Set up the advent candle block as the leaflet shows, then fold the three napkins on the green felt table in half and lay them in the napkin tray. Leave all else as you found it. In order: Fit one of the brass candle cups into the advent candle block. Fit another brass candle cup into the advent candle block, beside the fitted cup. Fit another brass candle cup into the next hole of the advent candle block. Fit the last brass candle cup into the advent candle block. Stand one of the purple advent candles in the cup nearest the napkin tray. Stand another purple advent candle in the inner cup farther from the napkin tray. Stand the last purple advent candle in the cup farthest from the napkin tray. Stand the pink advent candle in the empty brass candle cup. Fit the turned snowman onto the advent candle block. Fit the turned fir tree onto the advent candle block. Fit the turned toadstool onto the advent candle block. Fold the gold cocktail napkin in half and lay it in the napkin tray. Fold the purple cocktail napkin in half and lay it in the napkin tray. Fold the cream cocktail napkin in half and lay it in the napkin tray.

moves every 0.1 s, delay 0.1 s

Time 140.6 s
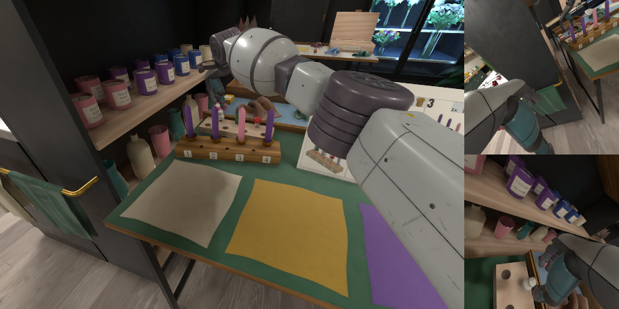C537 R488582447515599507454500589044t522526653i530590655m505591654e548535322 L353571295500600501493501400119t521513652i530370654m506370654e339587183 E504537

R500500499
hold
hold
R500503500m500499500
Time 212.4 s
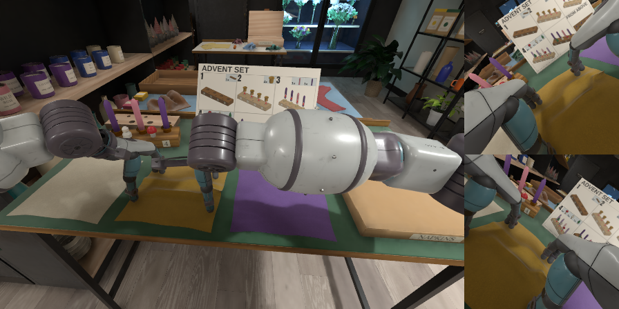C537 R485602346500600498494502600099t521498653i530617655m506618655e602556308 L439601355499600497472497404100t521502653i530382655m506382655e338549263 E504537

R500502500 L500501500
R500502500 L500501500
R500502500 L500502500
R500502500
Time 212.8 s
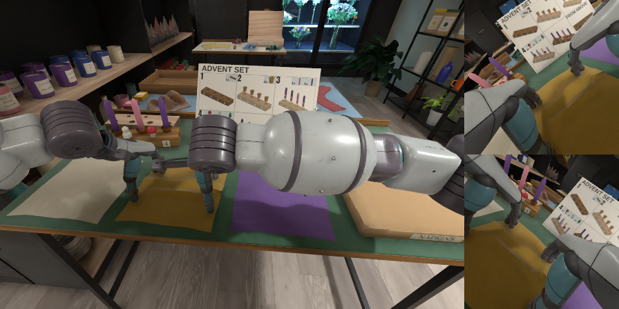C537 R485603346500600498494502600100t521498653i530618655m506618655e602556308 L439602355499600497472497404100t521502653i530382655m506382655e338549263 E504537

hold
R500501500
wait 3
R500502500 L500502500
R500503500 L500503500
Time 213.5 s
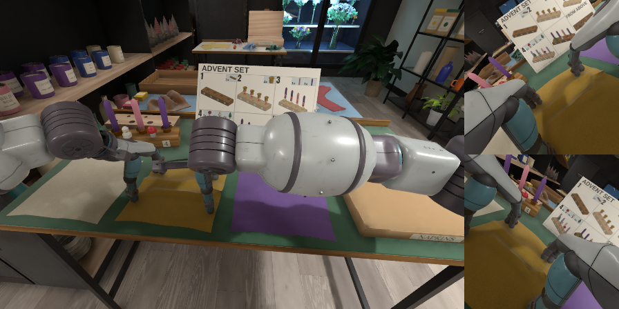C537 R485604346500600498494502600100t521498653i530618655m506618655e602557308 L439602355499600497472497404100t521502653i530382655m506382655e338549263 E504537

R500504500 L500504500
R500503500 L500503500
R500503500
Re499496501
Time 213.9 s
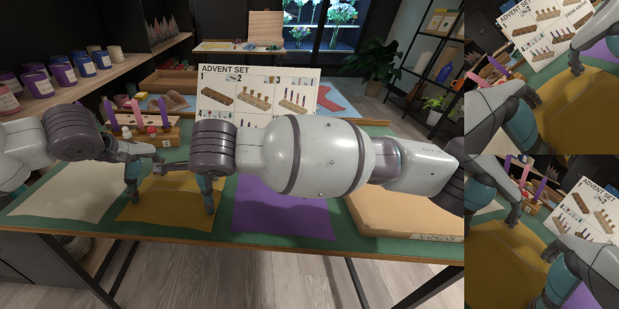C537 R485605346500600499494501600100t521498653i530618655m506618654e602557308 L439603355499600497472497404100t521502653i530382655m506382654e338549263 E504537

L500502500
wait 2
Rt501502500i500499500m500499500 Lt501498500
Rt501505500i500497500m500498500 Lt501494501i500502500m500502500
Rt500502500i500499500 Lt500498500i500501500
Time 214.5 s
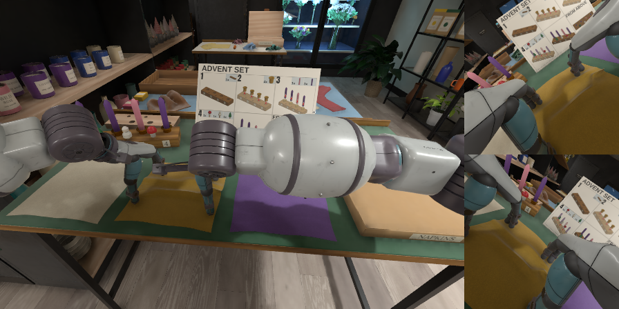C537 R485605346500600499494501600100t521498653i530618655m506618654e602556308 L439603355499600498472498404100t521502653i530382655m506382654e337549263 E504537

Rt500503500i500498500 Li500502500m500503500
R500501500t500506501i500495501m500496501 Lt500499500i500502500m500504500
Rt500501500i500497500 Lt500498500i500501500m500501500
Rt500502500i500499500m500498500 Lt500493501i500503501m500503501
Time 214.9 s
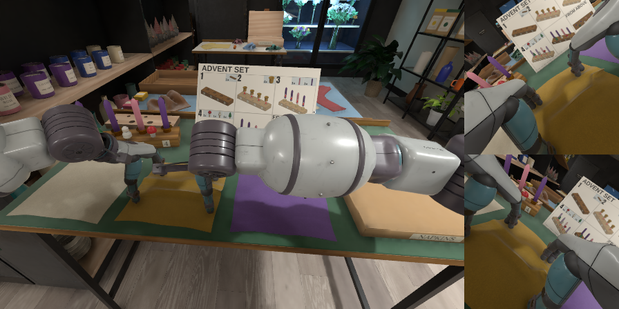C537 R485605346500600499494501600091t522504654i530613655m506617654e602556308 L439603355499600498472498404095t521499653i530384655m506383654e337549263 E504537

Rt500505500i500498500m500497500 Lt500489501i500506501m500504501
Rt500501500i500499500 Lt500484500i500510500m500507500
Ri500498500m500495501 Lt501480499i500513500m500509500
Lt501484499i500511500m500510500
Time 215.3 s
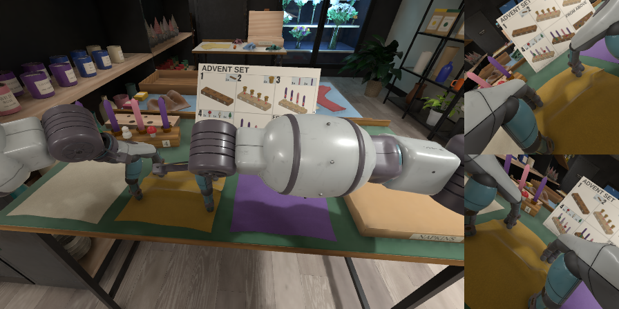C537 R485605346500600499494501600088t522507654i530611655m506617654e602556308 L439603355499600498472498404075t522485654i530391655m506387654e337549263 E504537

Lt500513499i500496499m500501500
Rm500495500 Lt499519500i500493499m500498500
Rt500504500i500498500m500499500 Li500492499
Rt500500499i500500499 L500501500500500500500m500497500
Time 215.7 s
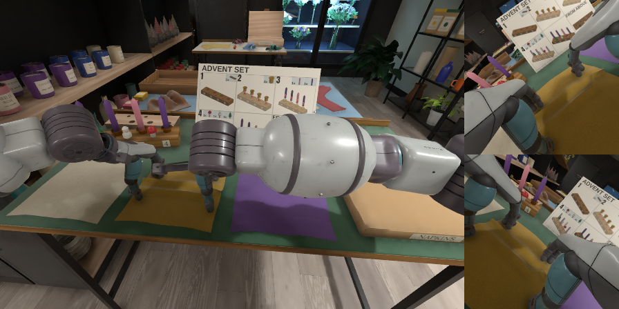C537 R485605346500600499494501600088t521505654i530611655m506616655e602556308 L439603355500600498472498404080t522491653i530390654m506391654e337549263 E504537

Rt500499500m500496500 Li500500501
Rt500501500i500499500m500495500 Lt500498500i500502500m500500501
Rt500501500 Lt500493500i500505500m500502500
Rt500502500m500495500 Lt500490500i500507500m500503500
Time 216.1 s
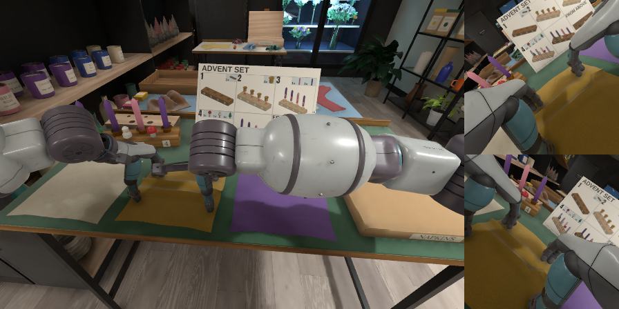C537 R485605346500600499494501600087t521506653i530610654m506616654e602556308 L439603355500600498472498404084t521494653i530388655m506391654e337549263 E504537

Ri500499500m500495500 Lt500489500i500507500m500504500
Rm500495500 Lt500504500i500499500m500500501
Rm500495500 Lt500507500m500499500
Rm500495500 Lm500498500
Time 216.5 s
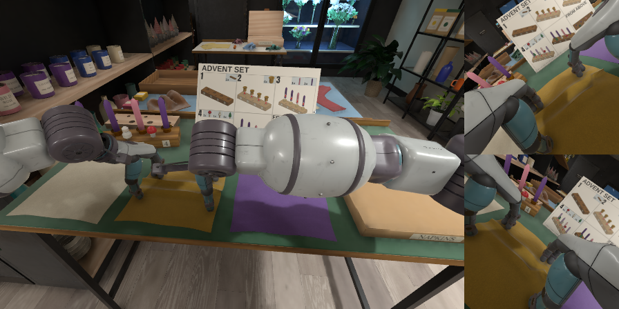C537 R485605346500600499494501600084t521508653i530608655m506614654e602556308 L439603355500600498472498404071t521485653i530394655m506393654e337549263 E504537

Rm500495500 Li500499500
Rt500503500i500498500m500495500 Lt500499500i500501500m500500501
Rm500495500 Lt500494500i500503500m500502500
Rt500502500i500498500m500495500 Lt501490500i500506500m500503500
Lt501489500i500507500m500504500
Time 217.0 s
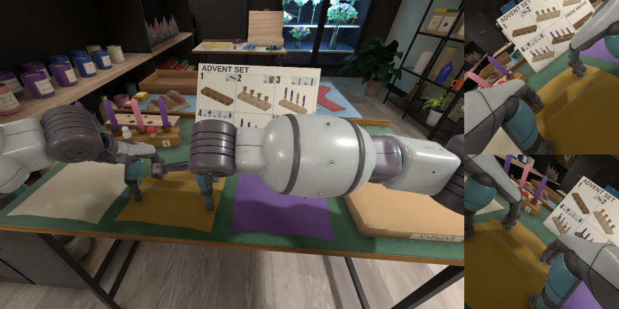C537 R485605346500600499494501600079t521510653i530607654m506611654e602556308 L439603355500600498472498404075t521489653i530393655m506393654e337549263 E504537

Ri500499500m500499500 Lt500503500i500499500m500501500
Rt500507500i500495500m500498500 Li500497500m500501500
Rt500512500i500492500m500496500 Lm500501500
Rt500512499i500492500m500495500
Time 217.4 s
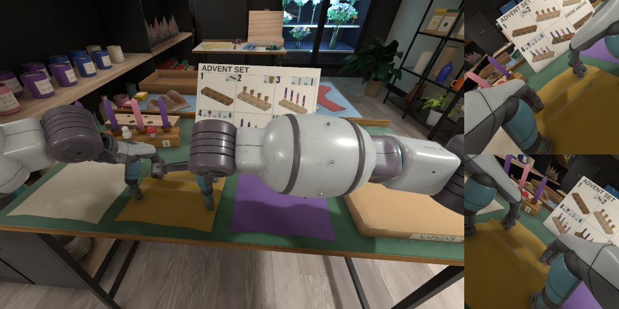C537 R485605346500600499494501600074t521513653i530604654m506611654e602556308 L439603355500600498472498404074t521488653i530395655m506393654e337549263 E504537

Rt501512499i500491500m500493500 Lt500499500i500502500m500504500
Rt500506499m500494500 Lt500496500i500503500m500501500
Rt500502500m500495500 Lt500491500i500505500m500503500
Rt499487501i500505500m500499501 Lt500487500i500507500m500504500
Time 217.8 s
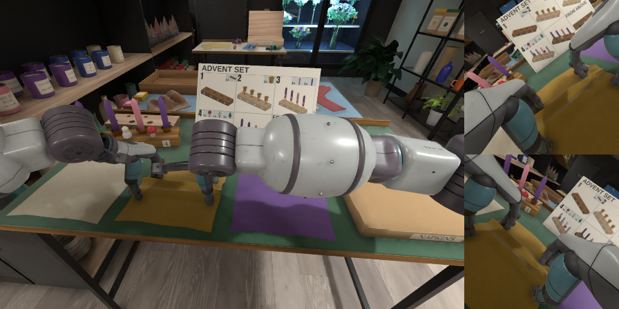C537 R485605346500600499494501600056t522525652i530599655m506604654e602556308 L439603355500600498472498404073t521488653i530396655m506394654e337549263 E504537

Ri500506500 Lt500502500i499500500m500503500
Ri500507499 Li500498500m500503500
Ri500502500
Lm500503500
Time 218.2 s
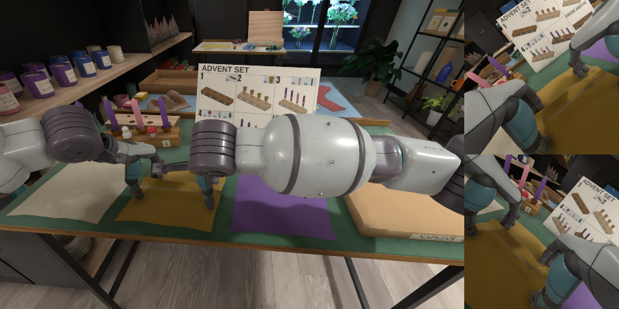C537 R485605346500600499494501600070t521513653i530604654m506603655e602556308 L439603355500600498472498404069t521485653i530398655m506395654e337549263 E504537

R500500500500500500500 L500500500500500500500
Ri500499500m500501500 Li500499500m500503500
Lm500503500
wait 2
Lm500501500
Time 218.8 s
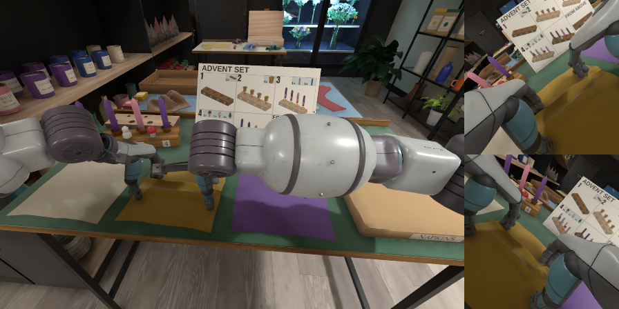C537 R485605346500600499494501600071t521512653i530603655m506603654e602556308 L439603355500600498472498404069t521487653i530397655m506398655e337549263 E504537

hold
R500501500501500500500 L500501500501500500500m499500500
R500501500502500500500 L500501500503500500500m499499500
R500501499503500500500 L500501500504500499500m500499500
R500501499503500499500 L500501500503500499500
R500502500 L500501499502500500500m500499500
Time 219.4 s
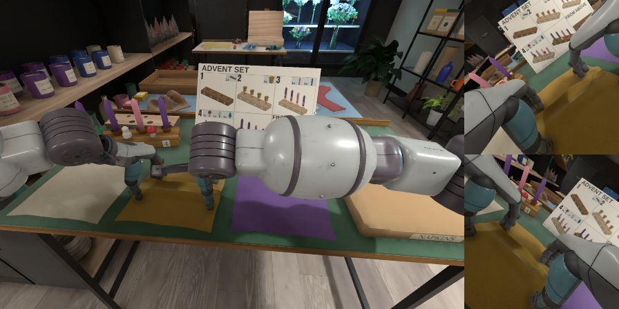C537 R485605346500600501494499600071t521512653i530603655m506604654e602556308 L439603355500600501472501404069t521487653i530397655m505398655e337550262 E504537

R500503500501500500500t500501500 Lm500499500
Rt501501500
hold
hold
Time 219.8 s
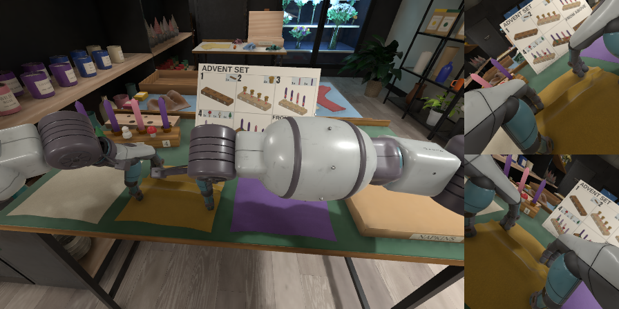C537 R485604346500600503494497600071t521512653i530603655m506604654e602556308 L439603355500600503472503404070t521487653i530397655m506397655e336550261 E504537

hold
R500503501499500500500t501501500
R500503501498500500500 L500501501499500500500t500501500
L500502501
R500502500499500500500t501499500i500502500m500502500 L500502501499500500500t500503500i500499500m500498500
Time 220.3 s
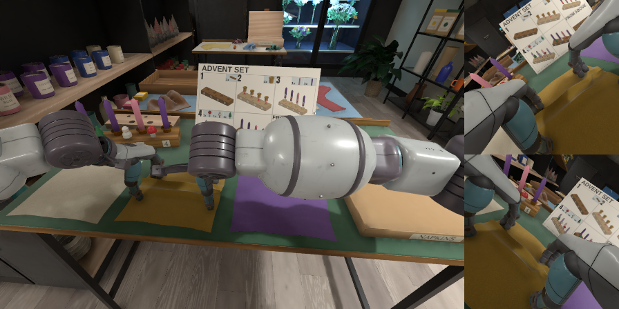C537 R485605346500600501494499600071t521512653i530603655m506604654e602556308 L439603355500600502472502404070t521487653i530397655m506397655e337550261 E504537

Rt501498500i500503500
R500501501i500502500 Lt500503500i500499500
Rt500495500i500503500m500505500 Lt500504500i500497500m500495500
Rt500494500m500506500 Lt500505500
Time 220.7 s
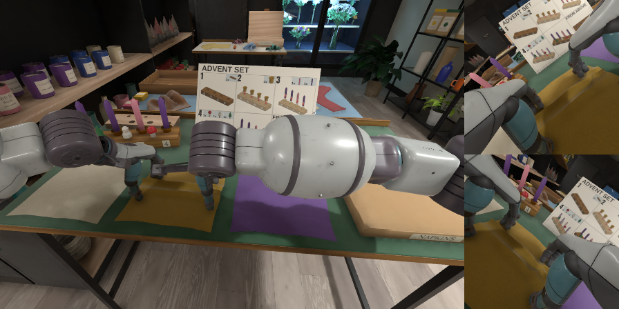C537 R485605346500600500494500600074t522511653i530606655m506605654e602556308 L439604355500600502472502404072t521488653i530396655m506397654e337550262 E504537

Lm500494500
Rt500496500m500501500 Lt500505500
R500501501t500494500i500503500m500501500 Lt501506499i500497500m501494500
Ri500502500 Li500498500
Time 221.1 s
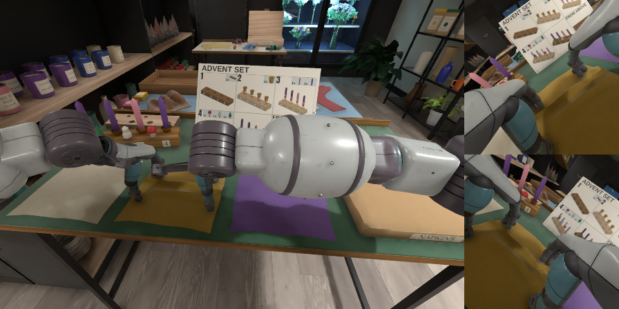C537 R485605346500600500494500600081t522507653i530608655m506610654e602556308 L439604355500600502472502404080t521492653i530393655m506391654e337550262 E504537

R500501502t500492500i500504500m500503500 L500501501t501507499i500496500m500497500
R500501502t500495500i500502500 Lt500502500m500499500
R500501503t500494499i500505500m500506500 Lt499502501i500492500m499498501
R500501503m500506501 L500501501t499499501i500495500m500499501
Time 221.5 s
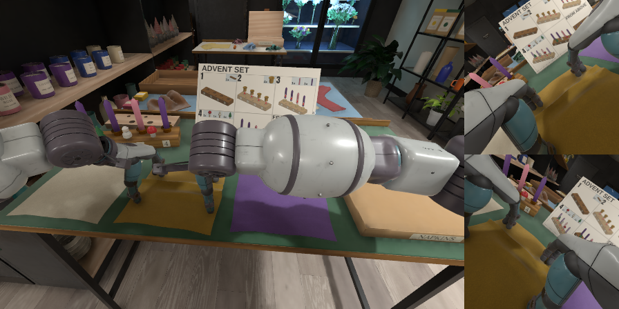C537 R485605347500600500494500600091t522500653i530611655m506611654e602556308 L439604356500600502472502404089t522498653i530389655m506388654e337550262 E504537

R500501503t500496500i500505500m500509501 L500501502t500502501i500495500m499495501
R500501503t500501501i500502500 L500501502t500501500i500499500
R500501504t500500501i500504500m500510500 L500501502t500505500i500497500m499490500
R500501504 L500501502t500502500i500499500
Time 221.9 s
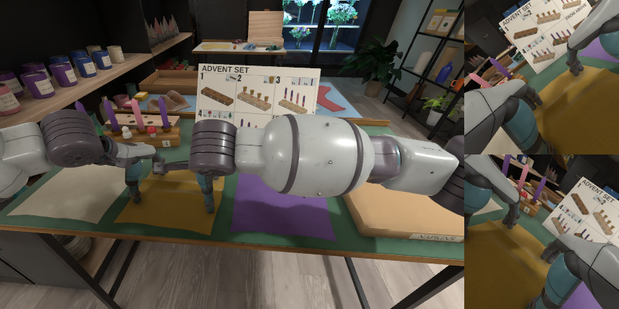C537 R485605348500600500494500600099t521497653i530616655m506617655e602557308 L439604356500600502472502404094t521499653i530384655m506386655e337550262 E504537

R500501504t500497500i500505500m500510499 L500501502t500505500i500495500m500489499
R500501504 L500501502m500491499
Lt500504500
Rm500503500 Lm501502500
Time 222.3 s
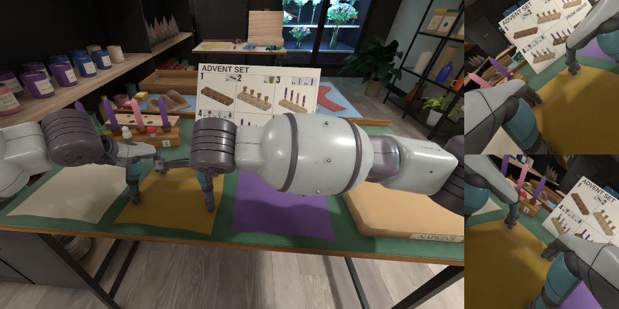C537 R485605350500600500494500600108t521495654i530622655m506625654e602556308 L439604357500600502472502404107t521504654i530379655m505374654e337550262 E504537

Rt500502500i499498500m499500500 Lt500501500m501501501
Rt500506501i499496501m500497501 Lt500496501i500503501m500503501
Rt500507501i500495501 Lt500492501i500505501m500503501
R500499501t500505501 L500500500t500490501i500506501
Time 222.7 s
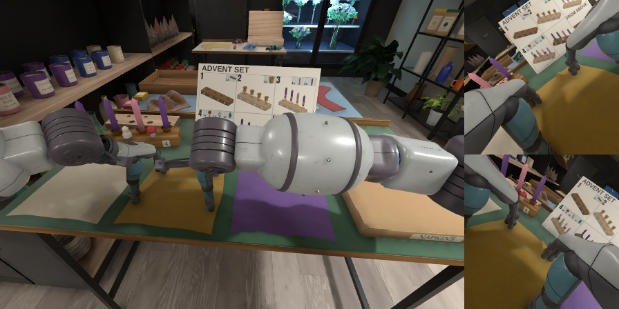C537 R485605350500600500494500600104t521498654i530619655m506624655e602557308 L439604357500600502472502404106t521504654i530380655m506376655e337550263 E504537

R500497500i500499500m500497500 L500497500t500491501i500505501m500503500
R500495500t500501500 L500495501
R500494500t500493499i500505499 L500494501t500499500i500500499
R500495500t500496499i500501499m500498500 L500495500t500496500i500502500m500502500
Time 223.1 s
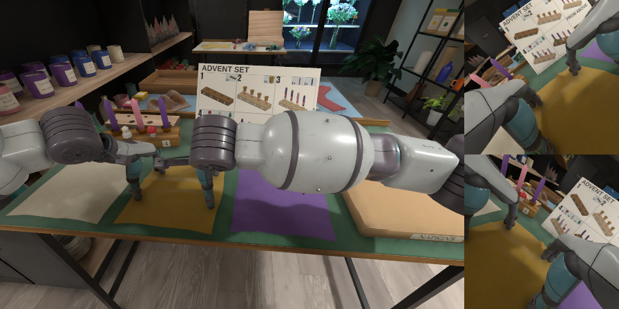C537 R485603350500600500494500600098t522501654i530617656m506621655e602556308 L439602357500600502472502404092t521494655i530386656m506379655e337550262 E504537

Ri500502500m500500499e500495501 L500497499t500509498i500494498m500501499
R500499499t500507501i500496501m500498500 Lt500506498i500497499m500504500
Rt500500499i500498500m500498500 L500500499t500506499i500497499m500501500
R499500499t500502499m500495500 L500500499t500494500i500505500m500503500
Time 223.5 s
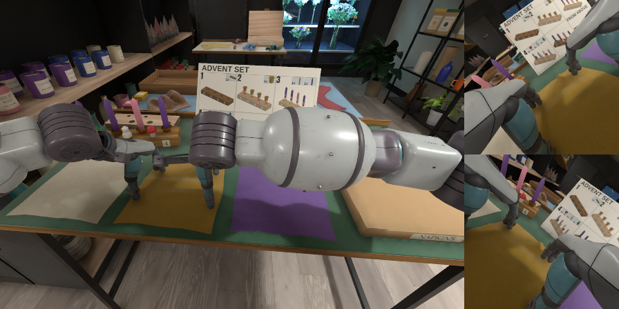C537 R485602349500600500494500600098t522500654i530618656m506620654e602554309 L439601356500600502472502404098t521500653i530383655m506381654e337549262 E504537

Rt500501499i500499499m500495500 Lt500499500i500501500m500501500
Rt500504500i500498499m500495500 L500500499t500497500i500504500m500505500
R500500499t500505500i500496500m500495500 L500500499500501500500t500497500i500504500m500505500
R500500499500501500500t500505500i500495500m500495500 Lm500505500
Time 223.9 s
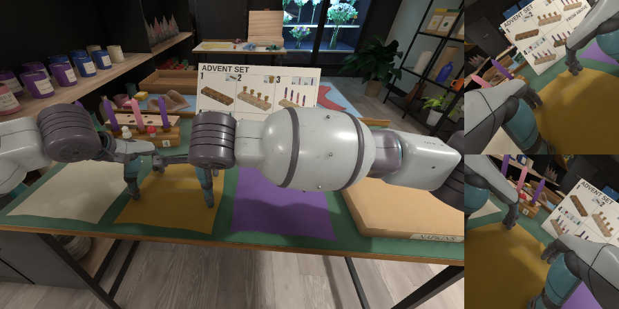C537 R485602349500600500494500600093t522502653i530615655m506615654e602554309 L439601356500600502472502404092t521497654i530385655m506383654e337549262 E504537

Rt500505500i500494500m500495500 Lt500497500i500505500m500505500
Rt500505500m500495500 L500500499t500497500i500505500m500505500
R500500499t500505500i500495500m500495500 Li500505500m500505500
Rt500505500i500495500m500495500 Lt500497500i500505500m500505500
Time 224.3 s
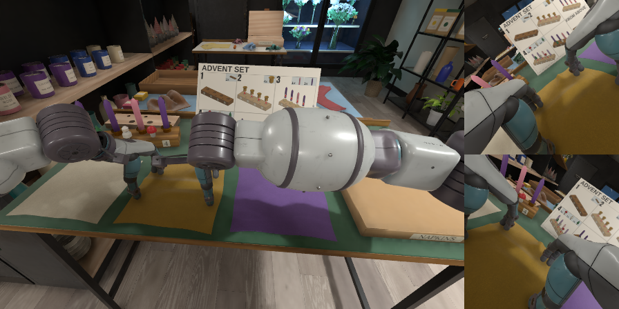C537 R485602349500600500495500600080t522508653i530609654m506608654e601555309 L439601356500600502471502404081t522493654i530393655m506391654e337549262 E504537

Rt500504500i500495500m500495500 L500500499t500497500i500505500m500505500
Rt500504500i500495500m500495500 Lt500494500i500505500m500505500
R499500499t500504500i500495500m500495500 Lt500497500i500505500m500505500
Rt500504500i500495500m500495500 L499500499t500495500i500505500m500505500
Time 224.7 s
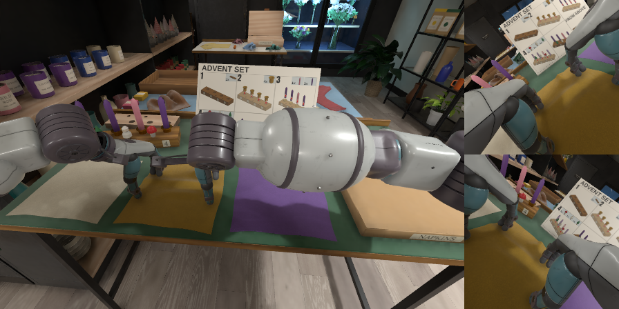C537 R485602349500600500495500600068t522513653i530602655m506601654e601555309 L439601355500600502471502404070t522488654i530399655m506397654e337549262 E504537

Rt500504500i500495500m500495500 Li500505500m500505500
Rt500504500i500495500m500495500 Lt500494500i500505500m500505500
R500500499t500504500i500495500m500496500 L500500499500501500500t500496500i500504500m500505500
R500501499t500504500 L500501499t500496500m500504500
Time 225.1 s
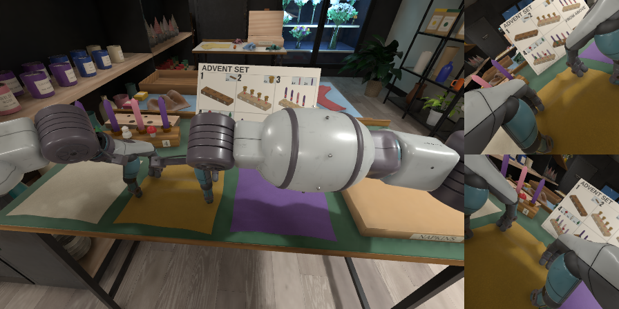C537 R485602348500600500495500600057t522518653i530596655m506595654e601555309 L438601355500600502471502404059t522483654i530405655m506403654e337549261 E504537

R500502499t500504500 L500502500t500496500
R500502500t500504500i500497500m500498500 L500503500t500496500
R500502500t499500500i500499500m500499500 L500503500i500503500m500502500
R500503500t500501500i500499500 L500503500t500493499i500506499m500503499
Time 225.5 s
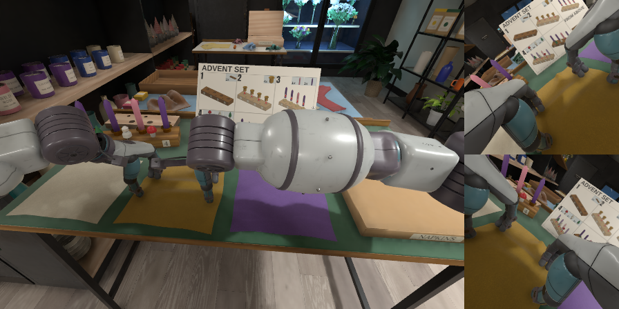C537 R485603348500600500495500600050t522523653i530592655m506593654e601555309 L439602355500600502470502405052t522479654i530406655m506407654e336549261 E504537

R500503500i500501500m500501500 L500502500t500499500i500501500m499500500
R500503500 L500503500i500498500
R500502500 L500503500
R500503500 L500503500m500499500
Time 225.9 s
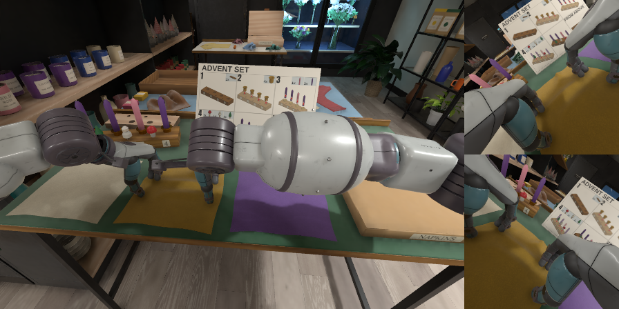C537 R485604348500600500495500600050t521523653i530593655m506593654e601556309 L438603355500600502470502405049t522477653i530408655m505407654e336550261 E504537

R500503500 L500502500
L500502500
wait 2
Rt500501500i500499500 Lt500498500
Rt500504500i500497500m500499500 Lt500494499i500503500m500501500
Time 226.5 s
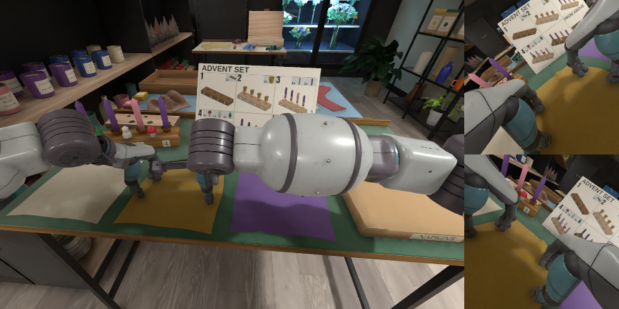C537 R485605348500600500495500600050t521523653i530593655m506594654e601556309 L438603355500600501470501405050t521477653i530407655m505407654e336550261 E504537

Rt500508499i500495499m500497499 Lt500493499i500504500m500502500
Rt500510499i500495499
R500502501t501513498i500493499m500495499 Lt501492499i500506499m500503499
Rt501510499 L500502500t501493499m500503499
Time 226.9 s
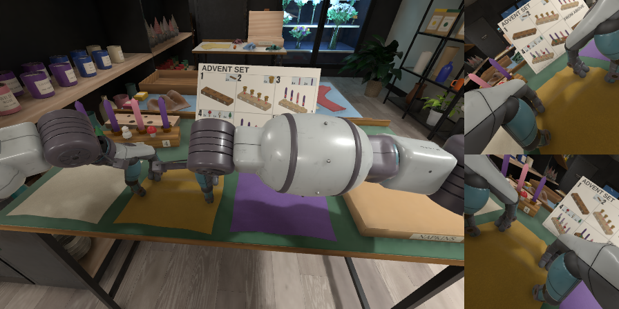C537 R485605348500600500495500600040t521529653i529588654m506591654e601556309 L438603355500600502470502405042t521471653i530409655m506408654e336550261 E504537

R500501501501501500500t501508499i500496500m500496500 Lt500493499i500506499m500503500
Ri500497500m500497500 Lt500493499i500504500m500503500
Rt500501500i500499500 Lt500495499i500502500
Rt500499500 Lt500497500
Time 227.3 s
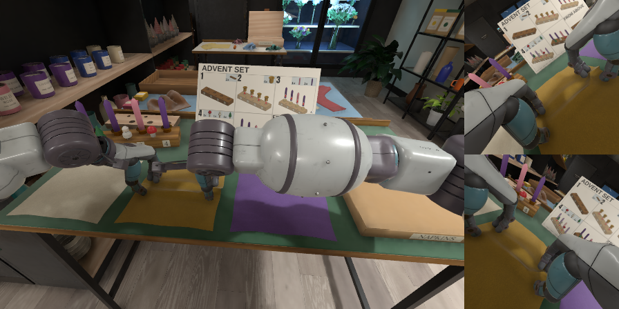C537 R485605348500600500496500600029t522536652i529583654m506587653e601556309 L438604355500600501470501405033t522467652i530416654m506412654e336550261 E504537

Rm500499501 Lm500502500
Rt499497501i500502501m500500501 Lt500500501m500501500
Rt499495501m500499501 Lt500496500i500502500m500502500
Ri500502501 Lm500502500
Rt499497501m500501500 Lt501493499i500504500m500503500
Rt500502500i500498500m500499500 Li500504500m500503500
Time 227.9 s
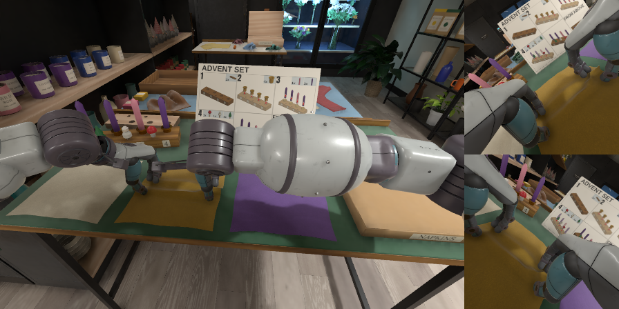C537 R485605348500600500496499600030t522534652i529584654m506585654e601556309 L438603355500600501470501405029t521465653i530418654m506414654e336550261 E504537

Rt500506499i500496499m500498499 Li500502500
Rt501508498i500494498m500497499 Lt500497499
Rt501512497i500493498m500496499 Lt500498500m500501500
Rt501509498 Lt500499500
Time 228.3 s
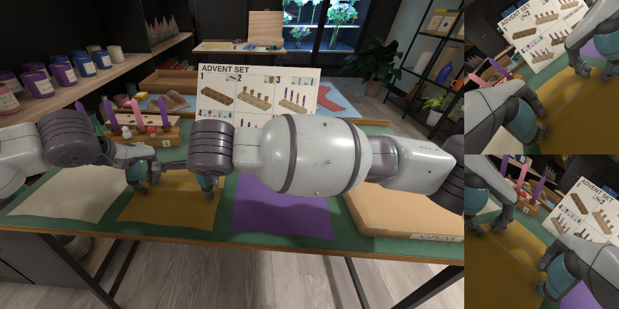C537 R485605348500600500496500600025t522537652i529581654m506584654e601556309 L438604355500600501470501405022t522461652i530421654m506418654e336550261 E504537

Rt501512497i500493499m500496499 Lt500496499i500502500m500502500
Ri500494499m500496499 Lt500493498i500504499m500503500
Rt500506499 Lm500502500
Rt499500501i500499500m500498500 Lt500496499i500501500
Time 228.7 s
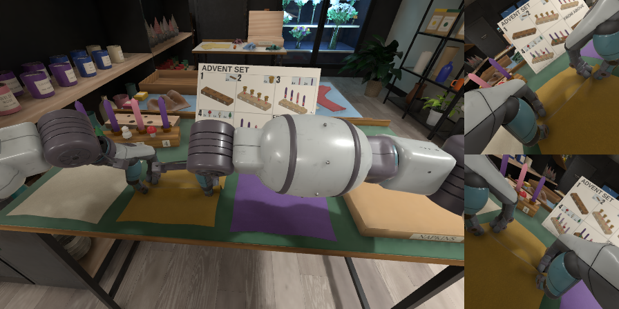C537 R485605348500600501496499600006t523550649i529573652m506579653e601557309 L438604355500600501470501405019t522460652i530423654m506420654e336550261 E504537

Rt499496502i500502501m500499501
Rt499494502i500503501m500500501 Lt500502501i500499501
Rt499494502i500503501 Li500498500
Rt499495502i500502501 Lt500503501
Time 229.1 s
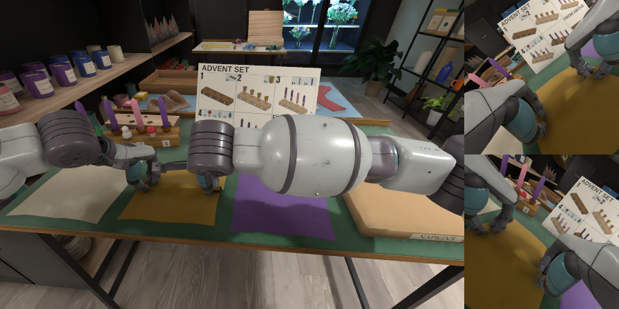C537 R485605348500600501496499600007t522548650i529573653m506577653e601557309 L438604355500600502470502405014t522457651i530424653m506420654e336550261 E504537

Rt499490502i500505502m499502501 Li500498501m500500501
Rt500489502i500505501m499503501 Lt499504501i500498501
Rt500489502 Lm500499501
Rt500491501i500503500
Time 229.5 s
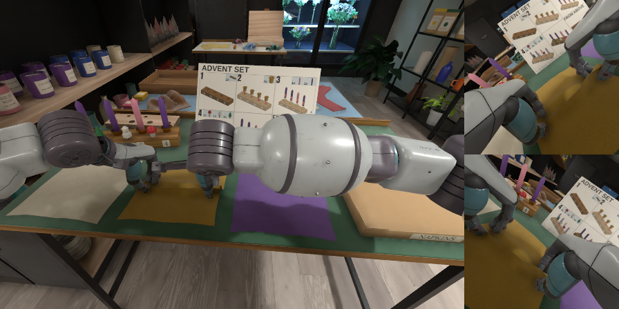C537 R485605348500600501496499600015t521542652i529577654m506578654e601556309 L438604355500600502470502405016t522458652i530423654m506421654e336550261 E504537

Rt500492501 Lt500502501
hold
hold
Rt500495501
